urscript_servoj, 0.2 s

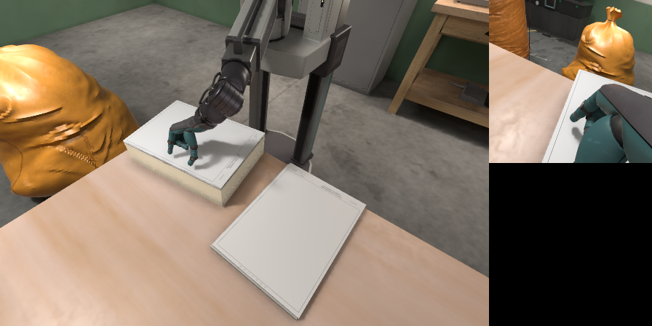R joints -26 80 52 -43 -77 127, 625 131 124, 40 6 -92, 10 -100 -2, 40, tips 15 7 122, 15 88 122, 6 36 87, -8 31 79, -18 32 70. Torso joints 642. Camera 903 603 656, -52 -43 -74, -64 77 0
servoj([-0.4507, 1.4029, 0.052, -0.7435, -1.3499, 2.2187])
rq_move(145)
set_thumb([0.015, 0.007, 0.122])
set_index([0.015, 0.088, 0.122])
set_middle([0.006, 0.036, 0.087])
set_ring([-0.008, 0.031, 0.079])
set_little([-0.018, 0.032, 0.070])
set_torso([0.642])

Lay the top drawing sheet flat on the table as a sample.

servoj([-0.4502, 1.3919, 0.053, -0.7448, -1.3415, 2.2264])
set_thumb([0.015, 0.008, 0.122])
set_ring([-0.009, 0.031, 0.078])
set_little([-0.018, 0.033, 0.071])
